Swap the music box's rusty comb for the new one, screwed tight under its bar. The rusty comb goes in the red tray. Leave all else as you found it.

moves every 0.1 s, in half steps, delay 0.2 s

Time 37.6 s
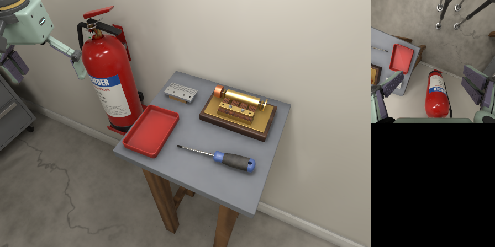C551 R425584352500600500400500507120e347556384

hold
R500494500
R500482500e500482500
R500468500e500466500
R500464500e499462502
R500476500e499474502
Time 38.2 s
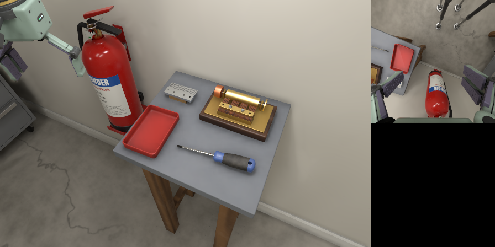C551 R425581352500600500400500507120e347554384

hold
hold
hold
hold
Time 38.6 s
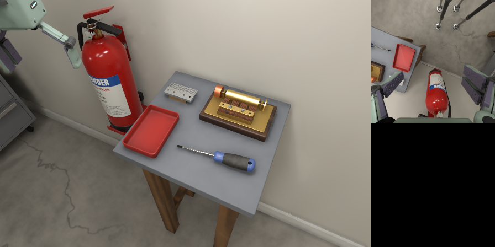C551 R425577352500600500400500507120e347549384

hold
B500499500
B498494500
B496487500
B493479500
B491471500
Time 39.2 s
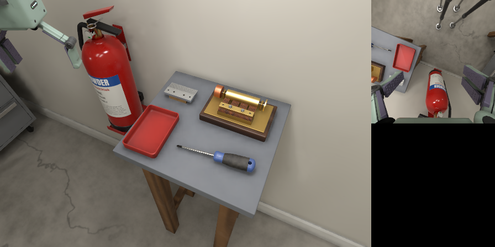C551 R425577352500600500400500507120e347549384

B489466500
B488463500
B487461500
B487460500
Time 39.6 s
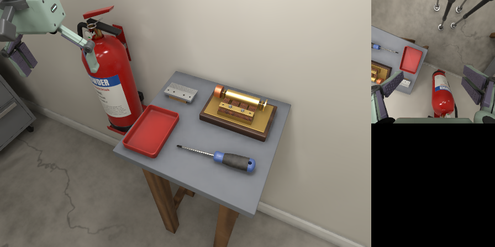C551 R438577347500600500400500507120e362549378

B488461500
B489464500
B491470500
B492477500
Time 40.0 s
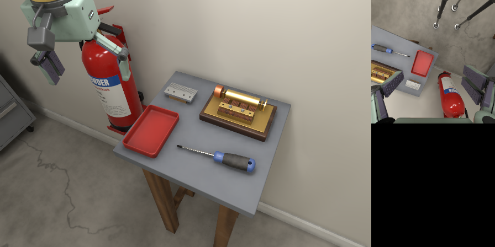C551 R454577340500600500400500507120e378549371

B494484500
B497492500
hold
hold
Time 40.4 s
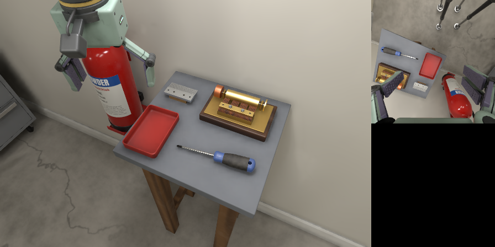C551 R463577337500600500400500507120e385549369

hold
hold
hold
hold
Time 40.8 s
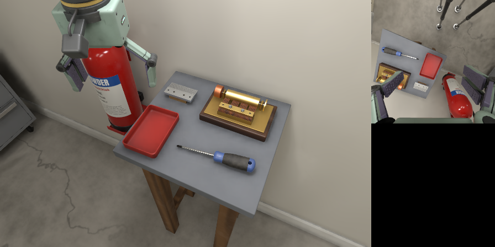C551 R463577337500600500400500507120e385549369

R514510498500490500460
R536522495500478500460
R562540492500464500460
R585554489500450500460e567490503
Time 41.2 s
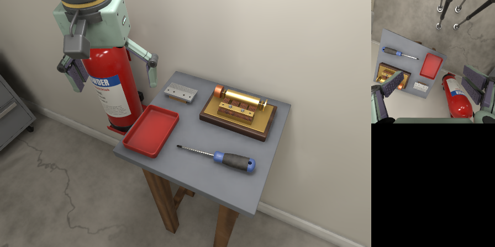C551 R464578337500600500400500504120e386548368

R596564488500442500460e589506509
R602566486501438498460e600528514
R600566485501438498462e597526506
R597564486501438498500e595528501
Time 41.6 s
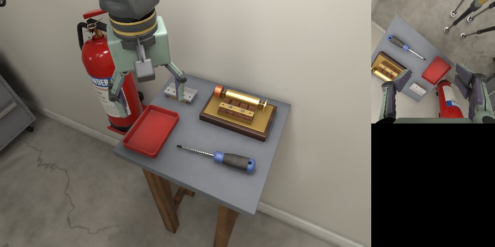C551 R480588334499600500404499472092e399546369

R602566486501438498500e598536498
R600564485501440498500e591530490
R600566485501440498500
R595560487502442496500
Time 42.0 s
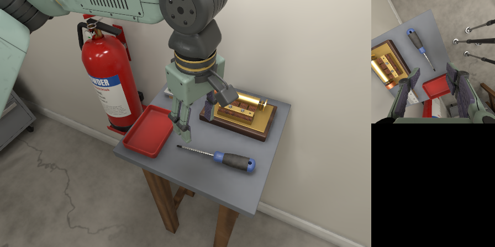C551 R503604331499600500430499429054e425554369

R573548490502454496500
R550532493499468497500
R524516496499484497500
hold
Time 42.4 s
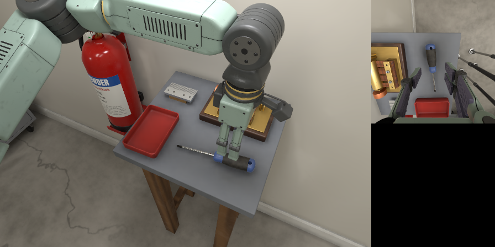C551 R519614329499600500457500409054e437556365

hold
hold
hold
R499520502
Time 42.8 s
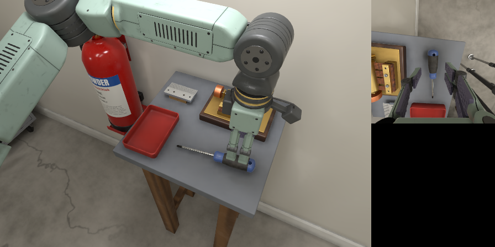C551 R522616329500600500464500407054e439557364

R496546503
R496570503
R497578501
R498566499
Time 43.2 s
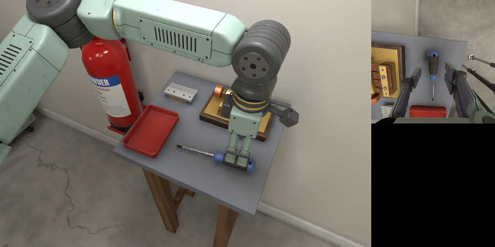C551 R522623329500600500464500407054e439561365

R500546500
R500522500
hold
hold
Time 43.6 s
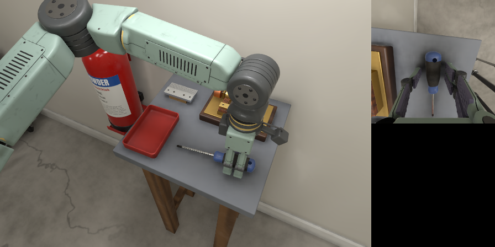C551 R522634329500600500464500407054e440565366

R500500500500500500460
R500500500500500500460
R500500500500500500460
R500500500500500500460
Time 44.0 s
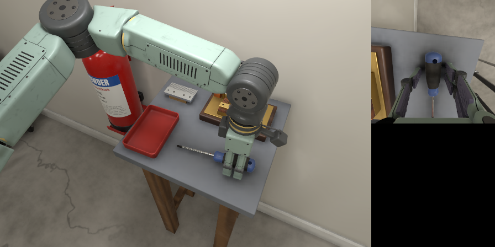C551 R522635329500600500464500407053e440565366

R500500500500500500460
hold
hold
hold
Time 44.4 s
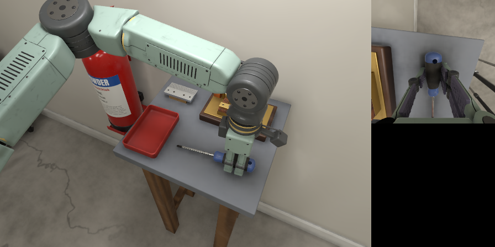C551 R522635329500600500464500407032e440565366

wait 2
R500480500
R501456503498502495500
R498424513492504480500
R493402523485508466500
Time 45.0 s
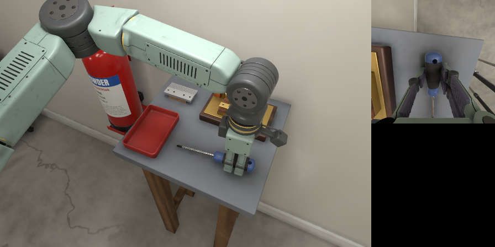C551 R522634329500600500464500407032e440565366

R489394537475512446500
R487396547466516431500
R486412553458518420500
R487428551454518416500
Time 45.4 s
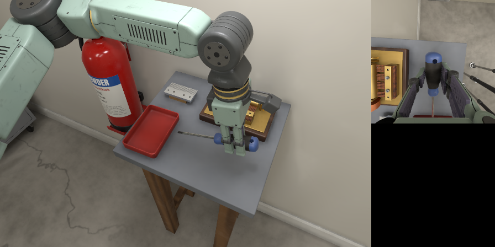C551 R521616333523597489459500409032e422563372

R487452547450516414500e371684496
R488468543446514413505e391674473
R487478541446512417500e425662458
R489486537450510428500e468650451
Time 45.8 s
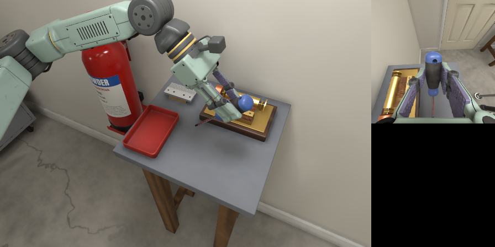C551 R517599345572552454446500416032e386602376

R493502528464508450500e496618456
R496518514480504473500e510584465
R498526504492502489500
R497526501
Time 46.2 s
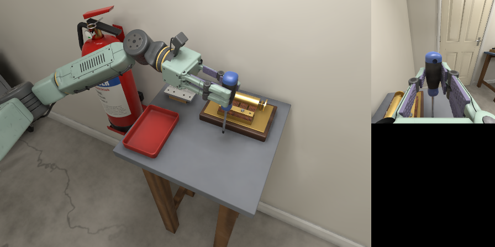C551 R515598352581501441441500419032e382627367

R498516499500500500500
hold
R503508499
hold
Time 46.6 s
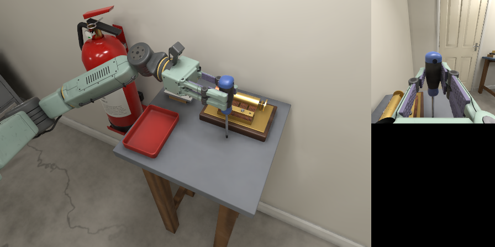C551 R514601352581496441441500419032e382631365

hold
R503506499505500509500
R503504499510500516500
R501504498520500527500
R501504498529502538500
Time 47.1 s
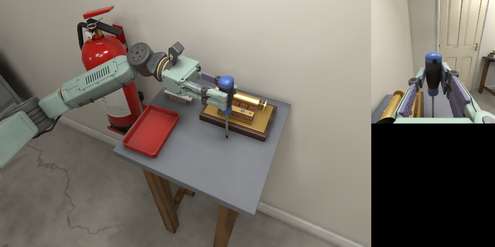C551 R514601352581498441441500419032e382630366

R501502498532502544500
R501502498533500547500
R501502498533500547500
R502502496533500547500
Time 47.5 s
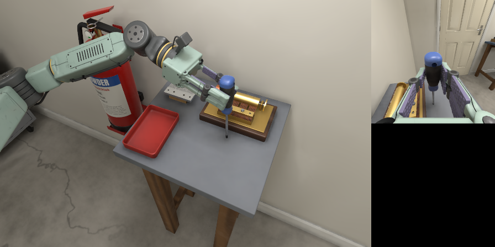C551 R515601352577527443440500420032e381607374

R501502498532500544500
R501502498532500544500
R501502498532500544500
R503500499533500547500
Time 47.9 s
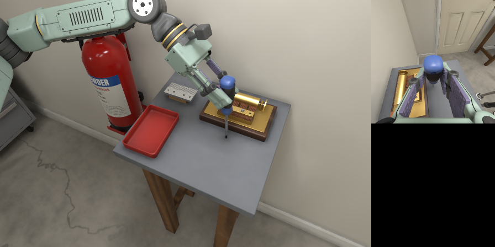C551 R515601352563563454440500420032e387577377

R504502497533500547500e585426479
R504502497532500544500e590462483
R503502499531500541500e592482484
R503502499531500541500e595490481
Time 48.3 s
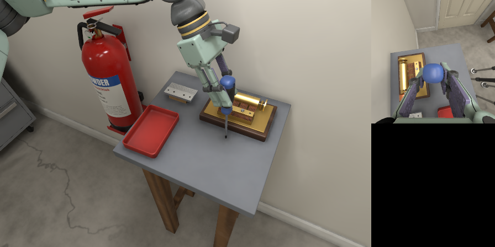C551 R515600351537588472440500420031e402555373

R503502499526500534500e578500484
R501504498517500524490
hold
R501504498503500504500
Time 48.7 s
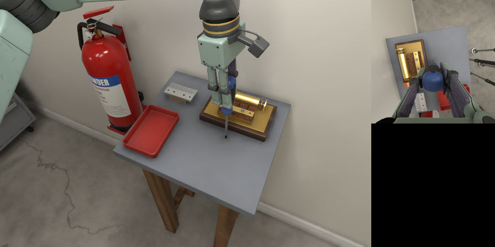C551 R516600351511599492441500420031e420552369

hold
hold
hold
R502492501500520500500
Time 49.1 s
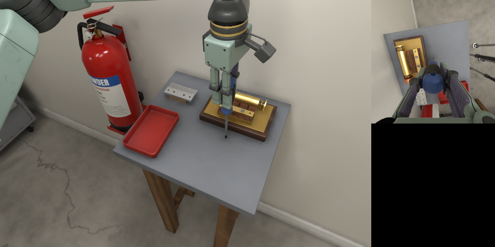C551 R516600351506600496441500419031e424551368

R505476503500544500500
R509452500502570501500
R511438496504590502500
R511432496504600502500
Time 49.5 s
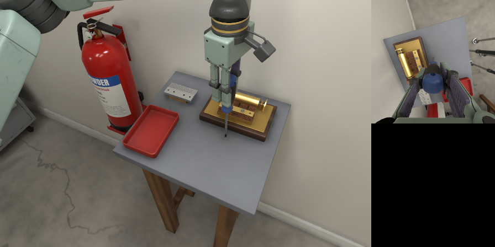C551 R516598351505600496429500429031e425552368

R511436501504602502500
R511446514504606500500
R511460527504604500500
R513472542503602499500
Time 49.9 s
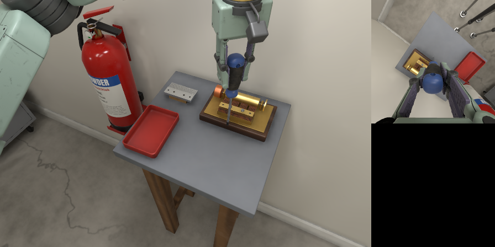C551 R518584351500600496400500490031e432551364

R514480551503598499500
R512488545504582497500
R507492532504558497500
R503496517503532499500
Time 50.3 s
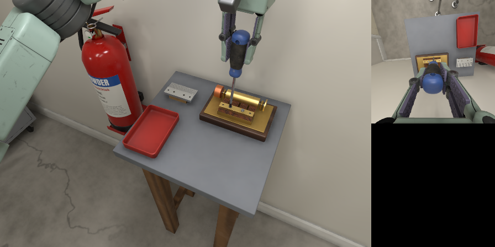C551 R521577359499600498420500560031e438551362

hold
hold
hold
hold
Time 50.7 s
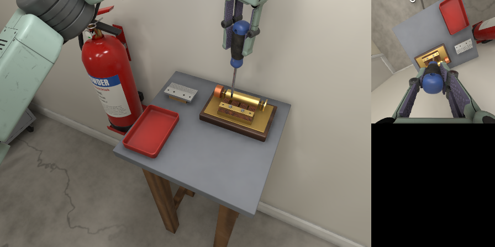C551 R522576364500600500440500580031e439552362

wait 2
R500512500500506500500
R500526500500512500500
R500532500498516499500
R500526500498516499500
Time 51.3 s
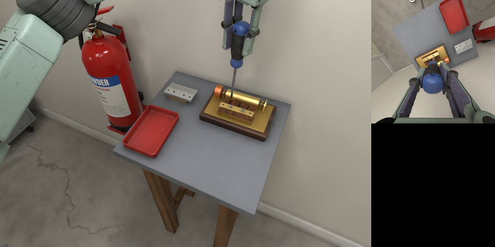C551 R522577364500600500441500581031e439552362

R498518499
R500512500
R500512500
R500514500
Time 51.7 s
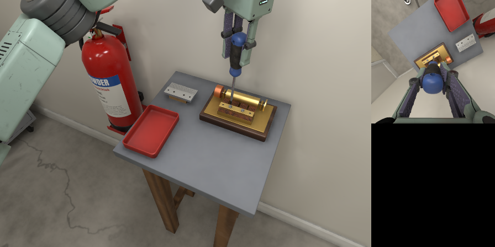C551 R521583364500600500449500586031e438556364

R500510500
R500508500500500500500
hold
hold
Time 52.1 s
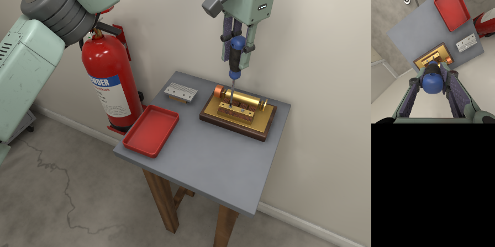C551 R521584363500600500449500586031e437556365

R501508503500450500500
R501508503500402500500
R501508503500380500500
R501508503499376502500
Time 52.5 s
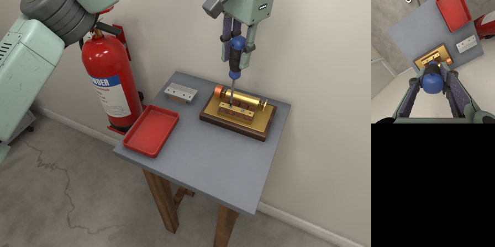C551 R521584363500600500438500579031e437556365

R501506503499378502500
R499506502500376500500
R499506502500374500500
R499506502500376500500
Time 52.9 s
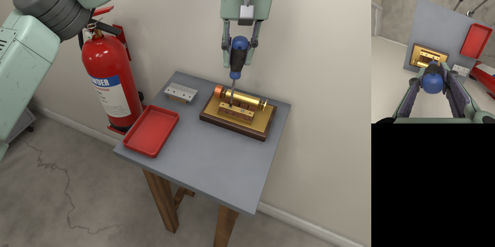C551 R522585364500600500400500505031e436553364

R499506502499376502500
R497506501500376500500
R497506501500378500500
R497506501498374499500
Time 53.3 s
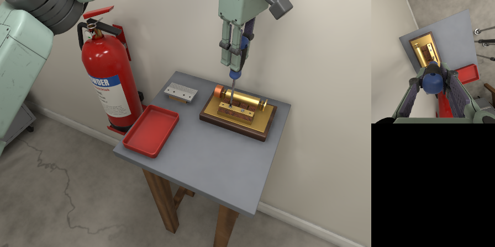C551 R521585364500600500435500424031e435549363

R500506500499376502500e498490495
R499506497499376502500e500500500
R499506497499374502500
R499506497498376499500e499502502
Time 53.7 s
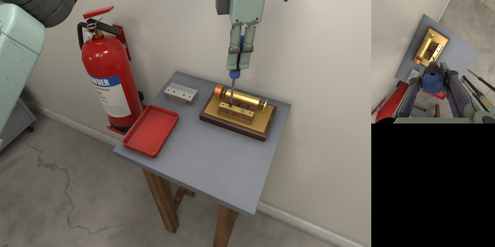C551 R521585364501600500516500401031e433545361

R501506498497376501500
R501506498497376501500e503506504
R501506498500378500500e502508505
R502506496500376500500
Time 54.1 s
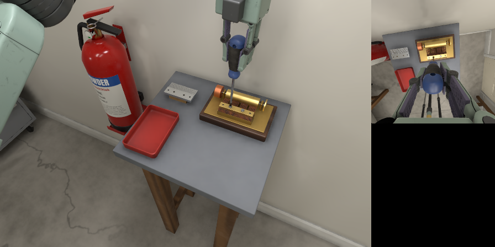C551 R521585364500600500587500451031e433545361

R503506499498378499500e502504501
R503504499498384499500
R503496499499424502500
R502490501499480502500
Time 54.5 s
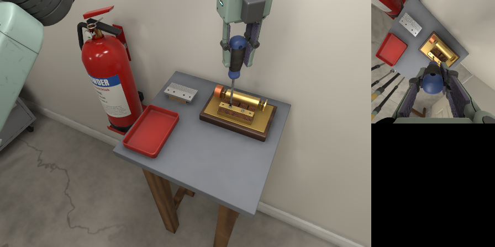C551 R521584363500600500593500536031e433545361

R500488500500544500500
R497492501501594498500
R497498501500616500500
R499500502500622500500
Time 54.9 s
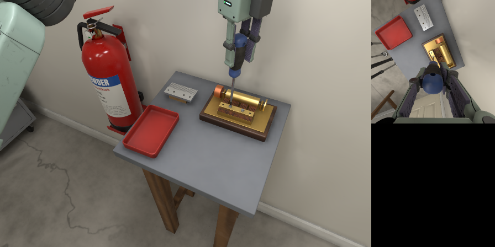C551 R521583363500600500585500553031e434544360

R502500501500626500500
R499500502500624500500
R499500502500622500500
R499500502500626500500
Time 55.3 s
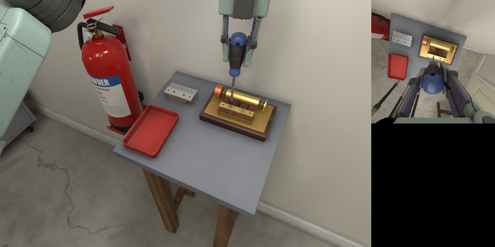C551 R521583364500600500591500460031e435549363

R501500503500624500500
R502500501500622500500
R502500501500624500500
R502500501501624498500
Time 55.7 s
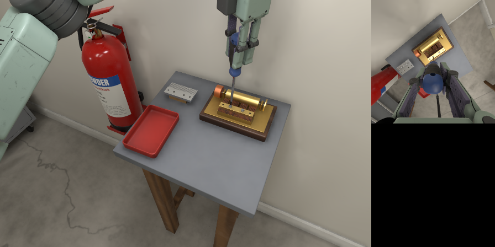C551 R521583364500600500536500407031e436552363

R502500501500624500500
R503500499500622500500e503500499
R503500499500624500500e499492497
R501498498500624500500
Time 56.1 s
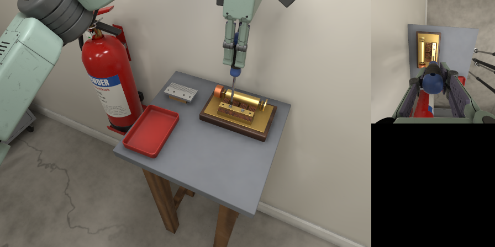C551 R521583364500600500450500414031e437555364

R501500498500624500500
R503500499500622500500e499494497
R501500498500624500500
R498498499500618500500
